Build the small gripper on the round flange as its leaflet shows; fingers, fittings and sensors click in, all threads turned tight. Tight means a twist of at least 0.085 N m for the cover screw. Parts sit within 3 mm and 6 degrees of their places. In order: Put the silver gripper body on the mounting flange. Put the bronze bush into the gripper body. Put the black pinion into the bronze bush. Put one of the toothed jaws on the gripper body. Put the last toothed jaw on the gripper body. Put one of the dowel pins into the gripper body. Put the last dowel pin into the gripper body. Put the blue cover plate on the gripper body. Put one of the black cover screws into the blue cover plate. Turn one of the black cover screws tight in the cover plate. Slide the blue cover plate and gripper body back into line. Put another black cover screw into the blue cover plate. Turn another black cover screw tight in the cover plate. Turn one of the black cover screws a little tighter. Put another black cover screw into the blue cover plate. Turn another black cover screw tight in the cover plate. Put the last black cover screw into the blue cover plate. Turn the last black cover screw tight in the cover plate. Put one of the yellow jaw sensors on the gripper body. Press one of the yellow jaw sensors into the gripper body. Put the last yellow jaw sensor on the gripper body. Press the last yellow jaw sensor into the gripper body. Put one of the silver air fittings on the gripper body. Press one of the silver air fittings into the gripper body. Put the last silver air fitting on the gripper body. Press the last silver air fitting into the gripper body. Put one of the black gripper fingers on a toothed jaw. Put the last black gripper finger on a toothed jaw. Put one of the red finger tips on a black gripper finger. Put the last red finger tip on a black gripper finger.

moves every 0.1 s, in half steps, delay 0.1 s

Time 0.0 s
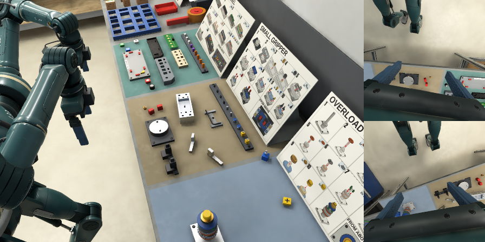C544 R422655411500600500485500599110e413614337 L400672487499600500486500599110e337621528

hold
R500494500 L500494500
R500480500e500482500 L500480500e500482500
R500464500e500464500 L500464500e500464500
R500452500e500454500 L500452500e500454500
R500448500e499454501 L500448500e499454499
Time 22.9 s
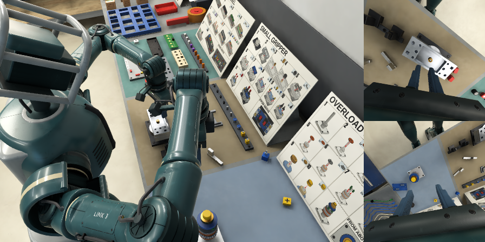C544 R499658379500600500499500600047e485614305 L466709479500600500441500581020e412653531

R535552404500522500500e469556423 L507498499
R535550404499522499500e466556429
R535550404497522500500e464558436
R535552404499522501500e459556442
R535552404500522500500e455554446
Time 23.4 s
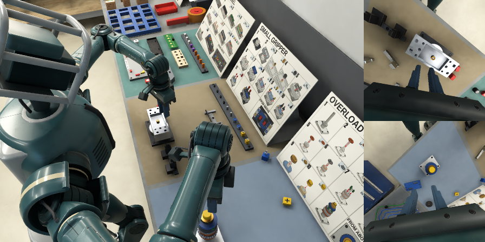C544 R509672353499600500520500598035e475629286 L467709479500600500441500581020e413654530

R534552406499524499500e456550454
R534552406499524499500
R535552404500522500500
R537552403500522500500
R537552403497522500500
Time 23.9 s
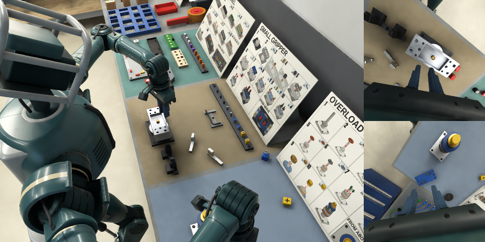C544 R518686328500600501540499592035e464642276 L467709479500600500441500581020e413653530

R535552404497522500500
R535550404499522499500
R535550404500522500500
R534552403500522500500
R535552404499522499500
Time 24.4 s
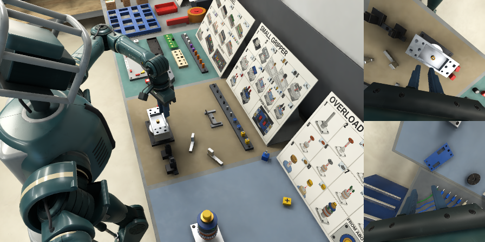C544 R528700302499600501558500582035e458648273 L467709479500600500441500581020e413653530

R535552404499524499500
R537550406499524499500
R537550406499522499500
R537550406499522499500
R535554407499522499500
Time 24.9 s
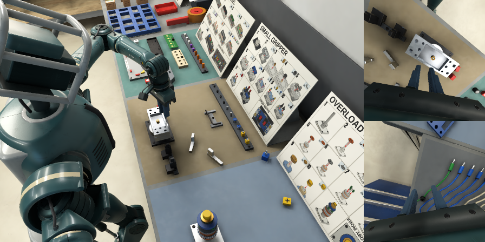C544 R537713277500600500574500568035e462648275 L467709479500600500441500581020e413653530

R535558416499520499500
R528552435499514499500
R521540457499510499500
R512522481
hold
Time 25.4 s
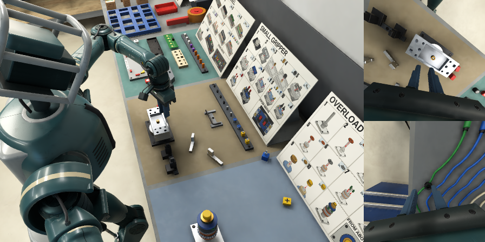C544 R543725262500600500581500558035e473650281 L467709479500600500441500581020e413653530

R501500501
hold
R501502501
R507514507
R512526513500500497500
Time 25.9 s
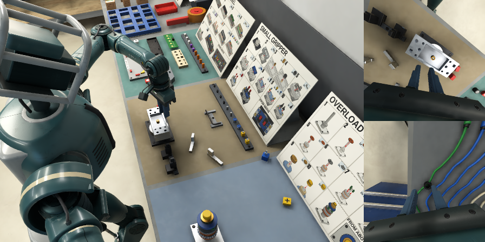C544 R544726262500600500581500558035e474650282 L467709479500600500441500581020e413653530

R512530511e515502511
R507526505
R501516501
R499510501
R500502500
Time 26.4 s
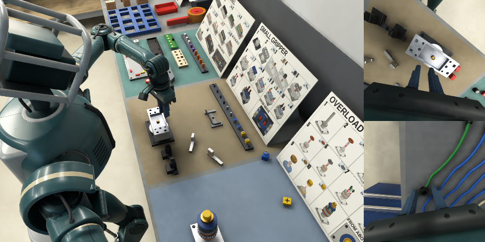C544 R545732264501600500581499558035e476651283 L467709478500600500441500581020e413653530

hold
hold
R500500500500500500465
hold
hold
hold
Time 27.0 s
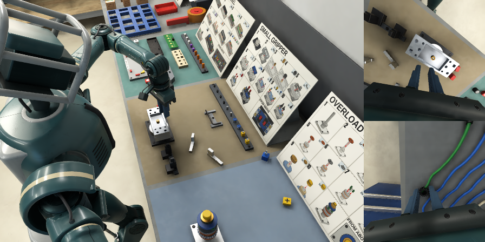C544 R545732264501600500581499558020e476651284 L467709479500600500441500581020e413653530

hold
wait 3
R500484500
R500466500
R500450500
R500444500
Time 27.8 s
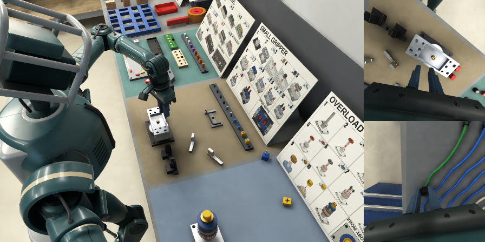C544 R545727264502600500581499558020e474649282 L467709479500600500441500581020e413653530

R500446500
R500456500
R499474501
hold
R500500500
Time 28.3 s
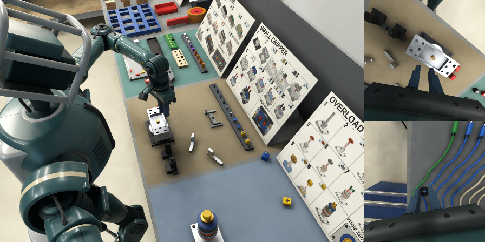C544 R545717264501600500581499558020e472647280 L467709479500600500441500581020e413653530

hold
hold
B500503500
B501508500
B502513500
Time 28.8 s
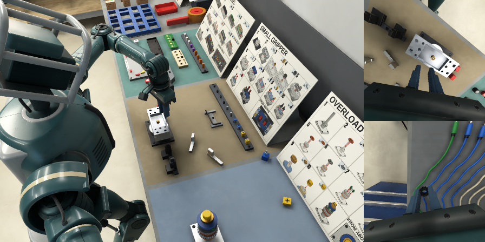C544 R545717264501600500581499558020e472647282 L467709479500600500441500581020e413653532

B503518499
B503523499
B504527499
B505530499
B505533499
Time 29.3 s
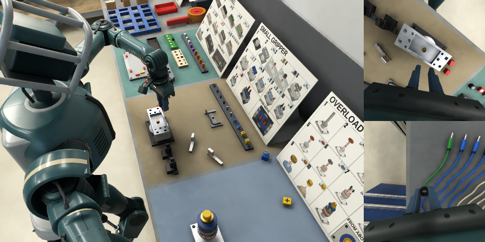C544 R543717275501600500581499558020e470647294 L466709490500600500441500581020e411653544

B505536499
B506537499
B506537499
B506537499
B505536499
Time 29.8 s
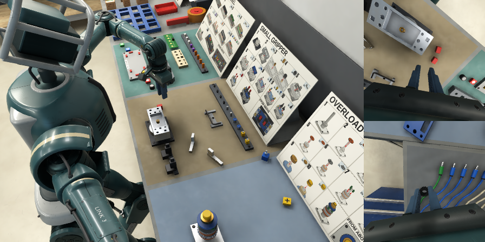C544 R540717294501600500582499558020e467647313 L464709510500600500441500581020e409653564

B505534499
B505532499
B505529499
B504525500
B503520500
